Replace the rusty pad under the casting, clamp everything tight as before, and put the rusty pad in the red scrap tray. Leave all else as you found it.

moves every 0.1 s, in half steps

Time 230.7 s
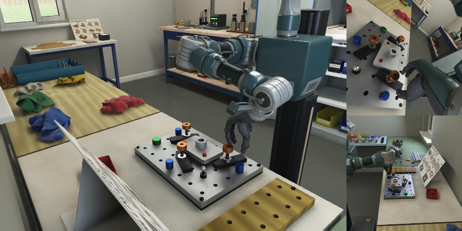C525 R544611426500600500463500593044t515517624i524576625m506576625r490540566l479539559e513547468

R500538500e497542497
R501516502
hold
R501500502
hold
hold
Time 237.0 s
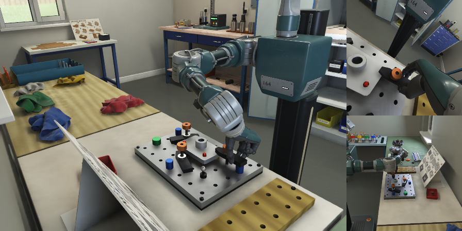C525 R542614416495600506580501560024t515528624i523567625m506567625r490542556l478541551e508558473

hold
hold
hold
R501502502t502518495i499491498m500490497
Rt499500500i500499500m500499500
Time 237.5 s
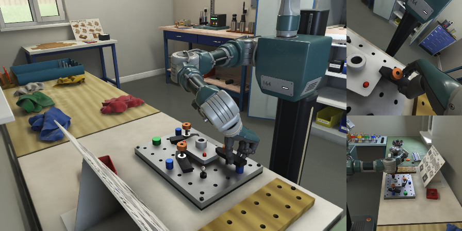C525 R542615416496600505580500559025t515528624i523567625m506567625r490542556l478541551e508558473

Rt500499500i500501500m500501500
R503502500t500499500i500502500m500502500
Rt500499500i500502500m500502500
R503498500t500498500i500503500m500503500
R501488502497500500500t500492499i500507500m500507500r500500503l500500502
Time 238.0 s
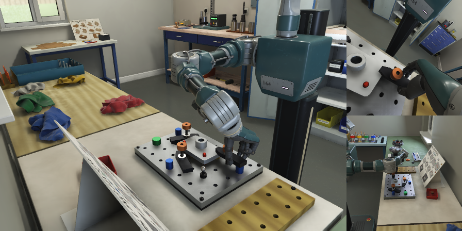C525 R542615416496600504580500559032t515524625i523571625m506571626r490542556l478541551e508559473

R500478503495500497500t500494500i500505500m500505500r500499504l500499503
R495472509493500495500t500496500i500502500m500502500r501497505l501498506
R490472516495500497500r500499506
R485482526497500497500l500500503
R483492530499498498500r500501503l500500502
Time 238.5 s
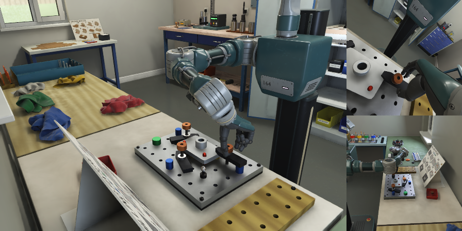C525 R539609419499600500580501559041t515519625i523574625m506574626r490540564l478539557e503557479

R485498526500492500500r500500502
R490500516500486500500l501500501e497496505
Rr500500501l501500501e502496496
R501500502501496502500
hold
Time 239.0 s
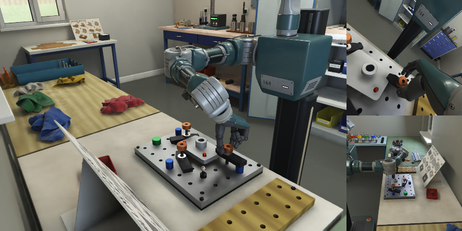C525 R537609423499600500576501565041t515519625i523574625m506574626r490540566l479539559e502556481

hold
Rt500503500i500497500m500497500
Rt500506500i500495500m500494500
Ri500495500
Rt500505500i500495500m500494500
Rt500504500i500495500m500494500
